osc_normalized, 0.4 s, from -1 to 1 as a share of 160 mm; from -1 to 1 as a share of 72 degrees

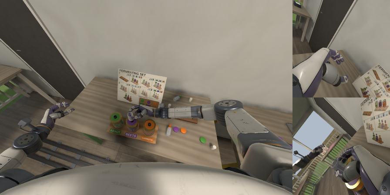R 423 91 202, -53 85 -5, 85 53 -1, 28, tips 16 26 124, 23 70 125, 6 69 125, -10 43 56, -22 41 51. L 436 460 276, 75 -57 -34, -60 -80 0, 45, tips 15 -17 125, 23 -77 125, 6 -76 125, -10 -40 66, -22 -39 60. Base. Head 0 52. Camera 123 -1 769, 62 0 -79, 0 -100 0

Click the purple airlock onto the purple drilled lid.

[-0.001, -0.005, 0.007, 0.000, 0.000, 0.000, 0.72, 0.015, 0.006, 0.000, 0.000, 0.000, 0.000, 0.000, 0.000, 0.000, 0.000, 0.000, 0.000, 0.000, 0.000, 0.000, 0.000, 0.000, 0.000, 0.000, 0.000, 0.000, 0.07, 0.000, 0.000, 0.000, 0.000, 0.000, 0.000, 0.000, 0.000, 0.000, 0.000, 0.000, 0.000, 0.000, 0.000, 0.000, 0.000, 0.000, 0.000, 0.000, 0.000]
